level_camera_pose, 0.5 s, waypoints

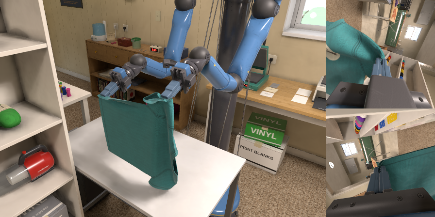R -227 430 916, -54 39 -75, 23 92 31, 4. L 18 348 736, -54 38 -75, -23 -92 -31, 3. Base. Camera 823, 1 47 88, 100 -2 0
R443608479446539425523592531004 L504587434446538425477408469003 B500500500

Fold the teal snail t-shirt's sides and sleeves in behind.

R447611485447543427525590535000 L508591440447543427475410465000
